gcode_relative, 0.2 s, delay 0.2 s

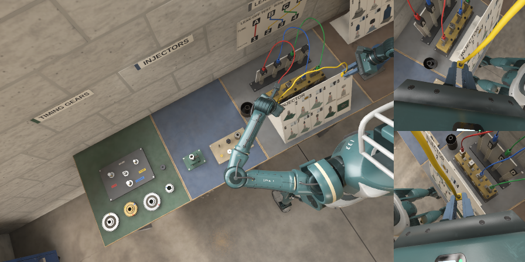R 424 -171 356, 18 49 -86, 94 -35 -1, 14. L 427 183 353, 18 -48 -86, -92 -38 2, 14. Base. Camera 81 552 1535, 31 1 -95, -39 -91 -14

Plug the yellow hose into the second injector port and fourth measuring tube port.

T1 G91 G1 X0.0 Y0.0 Z0.0 A0.0 B0.0 C0.0 S0.0
T2 G91 G1 X0.0 Y0.0 Z0.0 A0.0 B0.0 C0.0 S0.0
M100 (base) 6.0 -25.8 0.8
